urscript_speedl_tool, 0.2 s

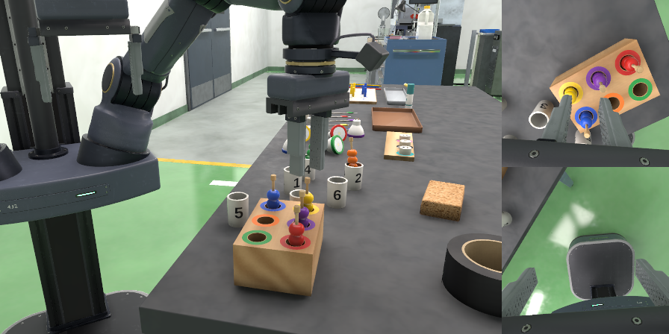R -223 87 590, 0 100 0, -90 0 -44, 110. L 74 183 535, 0 100 -3, -76 -2 -65, 30. Camera 324, 0 33 94, 100 1 0

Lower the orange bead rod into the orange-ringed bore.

speedl(in_tool([-0.002, 0.000, -0.001, 0.00, 0.00, 0.00]), a=5) # right
rq_move(0) # right
speedl(in_tool([-0.098, -0.202, -0.031, -0.09, 0.19, -0.05]), a=5) # left
rq_move(186) # left
